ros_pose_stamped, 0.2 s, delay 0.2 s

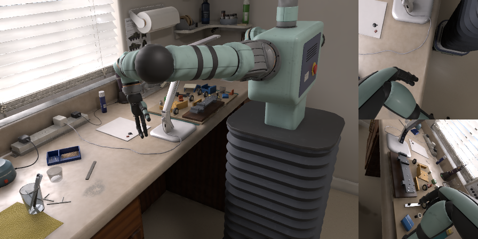R 312 -324 144, -7 -6 -100, 74 67 -9, 60, tips 13 -11 103, 13 88 104, 5 36 62. L 301 396 172, -71 41 -57, -49 29 82, 81, tips 13 10 103, 18 -89 104, 3 -90 105. Base. Camera -293 1051 612, 52 -74 -43, -83 -56 -4
right_pose: {position: {x: 0.3125, y: -0.3245, z: 0.1441}, orientation: {x: -0.406, y: -0.913, z: 0.041, w: 0.020}}
right_gripper: {position: 0.0599}
right_thumb: {thumb_x: 0.0127, thumb_y: -0.0105, thumb_z: 0.1032}
right_index: {index_x: 0.0128, index_y: 0.0875, index_z: 0.1043}
right_middle: {middle_x: 0.0049, middle_y: 0.0364, middle_z: 0.0624}
left_pose: {position: {x: 0.3007, y: 0.3959, z: 0.1718}, orientation: {x: 0.442, y: -0.767, z: -0.402, w: 0.233}}
left_gripper: {position: 0.0806}
left_thumb: {thumb_x: 0.0127, thumb_y: 0.0103, thumb_z: 0.1033}
left_index: {index_x: 0.0178, index_y: -0.0890, index_z: 0.1043}
left_middle: {middle_x: 0.0034, middle_y: -0.0895, middle_z: 0.1052}
base: {forward: 0.0000, left: 0.0000, turn_left: 0.000}

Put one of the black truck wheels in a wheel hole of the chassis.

right_pose: {position: {x: 0.3114, y: -0.3241, z: 0.1444}, orientation: {x: -0.406, y: -0.913, z: 0.041, w: 0.019}}
right_gripper: {position: 0.0600}
right_thumb: {thumb_x: 0.0126, thumb_y: -0.0103, thumb_z: 0.1033}
right_index: {index_x: 0.0127, index_y: 0.0890, index_z: 0.1042}
right_middle: {middle_x: 0.0052, middle_y: 0.0360, middle_z: 0.0627}
left_pose: {position: {x: 0.2997, y: 0.3962, z: 0.1720}, orientation: {x: 0.442, y: -0.768, z: -0.401, w: 0.233}}
base: {forward: 0.0258, left: -0.0380, turn_left: 0.038}
